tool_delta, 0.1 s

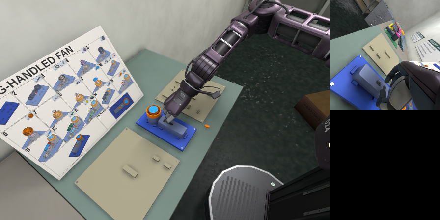R 17 504 352, -22 97 14, -65 -4 -76, 8, tips 14 25 90, 15 54 91, 5 37 60, -8 34 53, -18 33 49. Base. Camera 561, -2 79 61, 100 2 0

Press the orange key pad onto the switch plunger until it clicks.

R497476504504482509502t500499500i499501500m500500503r500500502l500500501 B500500500
